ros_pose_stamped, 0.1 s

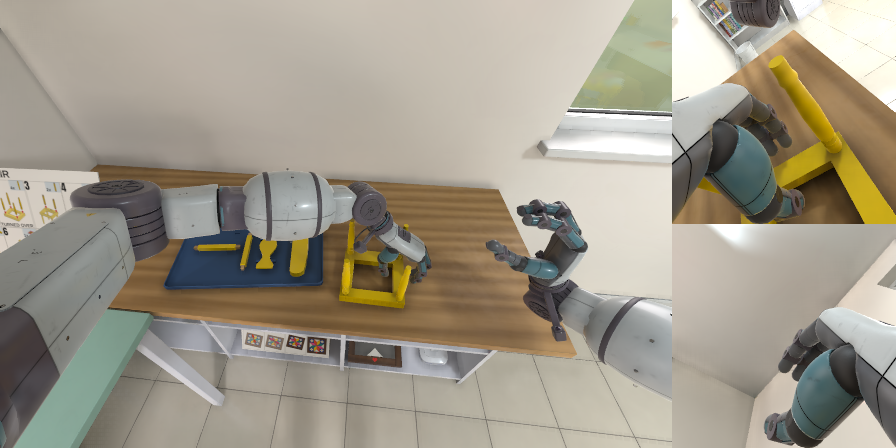R 543 -266 322, 6 93 36, 6 -37 93, 56, tips 21 20 153, 30 96 154, 6 96 154. L 633 -119 44, 0 0 -100, 3 100 0, 55, tips 22 -20 153, 34 -96 154, 9 -96 155. Base. Head 6 46. Camera 185 9 684, 69 7 -72, 10 -99 0
right_pose: {position: {x: 0.5428, y: -0.2656, z: 0.3219}, orientation: {x: -0.044, y: -0.563, z: -0.825, w: 0.009}}
right_gripper: {position: 0.0559}
right_thumb: {thumb_x: 0.0210, thumb_y: 0.0200, thumb_z: 0.1530}
right_index: {index_x: 0.0301, index_y: 0.0962, index_z: 0.1543}
right_middle: {middle_x: 0.0061, middle_y: 0.0964, middle_z: 0.1544}
left_pose: {position: {x: 0.6331, y: -0.1187, z: 0.0443}, orientation: {x: -0.013, y: -1.000, z: -0.001, w: 0.001}}
left_gripper: {position: 0.0553}
left_thumb: {thumb_x: 0.0216, thumb_y: -0.0202, thumb_z: 0.1529}
left_index: {index_x: 0.0339, index_y: -0.0958, index_z: 0.1544}
left_middle: {middle_x: 0.0093, middle_y: -0.0961, middle_z: 0.1545}
base: {forward: 0.0000, left: 0.0000, turn_left: 0.000}
head: {pan: 0.105, tilt: 0.803}

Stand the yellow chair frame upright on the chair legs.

right_pose: {position: {x: 0.5432, y: -0.2658, z: 0.3216}, orientation: {x: -0.044, y: -0.563, z: -0.825, w: 0.009}}
right_thumb: {thumb_x: 0.0212, thumb_y: 0.0201, thumb_z: 0.1531}
right_middle: {middle_x: 0.0062, middle_y: 0.0965, middle_z: 0.1544}
left_pose: {position: {x: 0.6332, y: -0.1187, z: 0.0283}, orientation: {x: -0.013, y: -1.000, z: -0.001, w: 0.000}}
left_gripper: {position: 0.0555}
left_thumb: {thumb_x: 0.0217, thumb_y: -0.0200, thumb_z: 0.1529}
left_index: {index_x: 0.0338, index_y: -0.0959, index_z: 0.1543}
